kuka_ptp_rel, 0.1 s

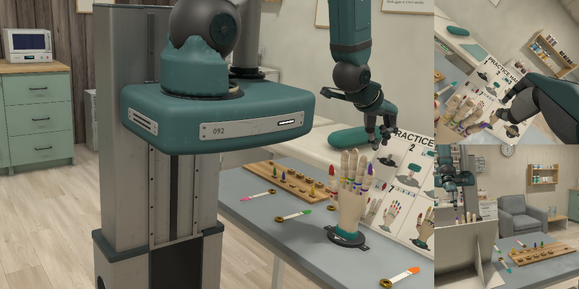R joints -90 38 128 -36 2, 48 518 285, -2 23 -97, 4 97 23, 7, tips 15 31 124, 15 63 125, 6 43 74. Torso joints 870. Base. Camera 669 -372 587, -79 53 -31, 54 84 5

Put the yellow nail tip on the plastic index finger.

PTP_REL {A1 -0.03, A2 1.16, A3 0.07, A4 -4.85, A5 -0.60}
GRIP(7.1)
